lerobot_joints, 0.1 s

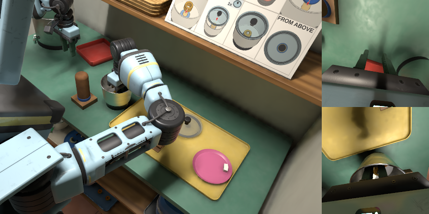R joints 124 19 -84 90 87 -96 -18, 545 -54 799, 1 -1 -100, -100 2 -1, 14. L joints 136 49 -91 101 -83 95 -127, 539 257 847, 0 0 -100, 0 100 0, 40. Torso joints 251. Base. Camera 9 -576 1505, 59 38 -71, 63 -77 12
{"right_j1.pos": 124.4, "right_j2.pos": 19.0, "right_j3.pos": -83.8, "right_j4.pos": 90.2, "right_j5.pos": 87.4, "right_j6.pos": -95.6, "right_j7.pos": -18.0, "right_grip.pos": 13, "left_j1.pos": 135.8, "left_j2.pos": 48.5, "left_j3.pos": -91.0, "left_j4.pos": 101.0, "left_j5.pos": -82.9, "left_j6.pos": 94.9, "left_j7.pos": -127.3, "left_grip.pos": 36, "t1.pos": 250.6, "forward.pos": 0.0, "left.pos": 0.0, "turn_left.pos": 0.0}

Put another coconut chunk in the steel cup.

{"right_j1.pos": 123.9, "right_j2.pos": 19.1, "right_j3.pos": -84.6, "right_j4.pos": 90.3, "right_j5.pos": 86.9, "right_j6.pos": -94.6, "right_j7.pos": -18.0, "right_grip.pos": 19, "left_j1.pos": 135.9, "left_j2.pos": 48.5, "left_j3.pos": -90.9, "left_j4.pos": 101.1, "left_j5.pos": -82.8, "left_j6.pos": 95.0, "left_j7.pos": -127.3, "left_grip.pos": 36, "t1.pos": 249.7, "forward.pos": 0.1, "left.pos": 0.0, "turn_left.pos": 0.0}
